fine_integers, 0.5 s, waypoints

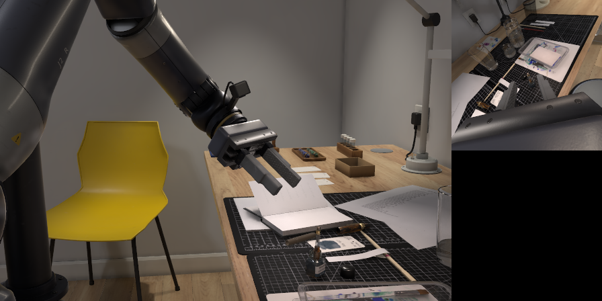R 96 497 141, 82 -1 -58, 0 -100 0, 45. Camera 497 -123 341, -63 75 -20, 77 64 -2
9649,49678,14118,27851,-51,14448,4472

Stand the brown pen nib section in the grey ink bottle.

done
